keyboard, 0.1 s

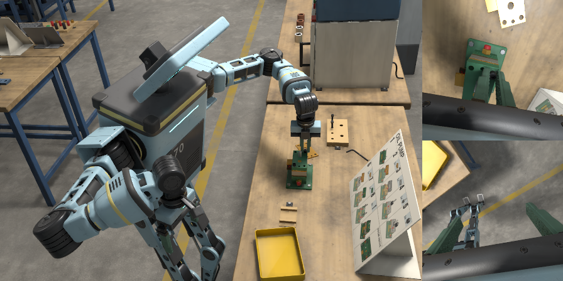R -180 875 795, 0 100 0, -53 0 -85, 110. L 249 1081 1368, 0 100 0, 98 0 -19, 12. Base. Camera 1196, -7 59 81, 99 11 0

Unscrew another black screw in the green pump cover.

L> e2 x12
